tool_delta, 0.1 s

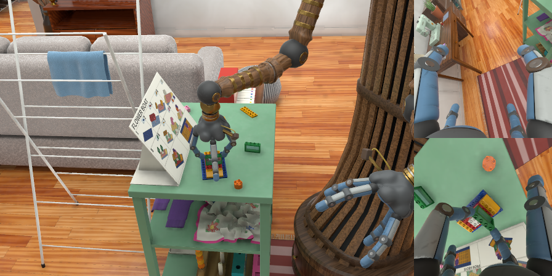R -47 1020 1361, -1 100 10, -100 0 -6, 59, tips 0 -39 178, 129 0 171, 0 39 179, -121 0 175. L 288 827 789, -75 65 -7, -16 -8 98, 195, tips 0 110 179, 110 0 179, 0 -110 179, -110 0 179. Base. Camera 1869, -4 57 82, 100 7 0

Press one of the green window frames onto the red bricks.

R500500506500499500485t500508497i500500500m500488496r504500502 L500500500 B500500500
